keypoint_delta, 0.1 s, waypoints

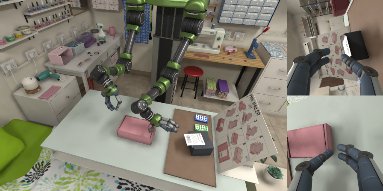R -170 702 737, 13 92 -36, -93 24 29, 10, tips 0 -14 145, 12 13 146, -12 13 146. L 185 711 583, 88 8 -48, 6 96 28, 23, tips 0 21 145, 12 -19 147, -12 -20 147. Base. Camera 1156, 1 63 78, 100 -2 0

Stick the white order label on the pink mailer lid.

R501500500499500501499499500t500500500i500500500m500500500 L508491455506537553531526573t500500500i500500499m500500499 B500500500
